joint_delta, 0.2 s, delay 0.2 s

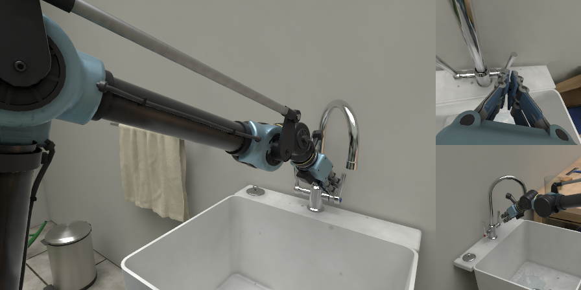R joints -35 14 111 -9 41 12, 951 446 973, 67 34 -65, 45 -89 0, 5. Camera 536 -263 1293, 12 96 -25, 99 -13 -1

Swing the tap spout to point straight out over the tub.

R546424505627499329553
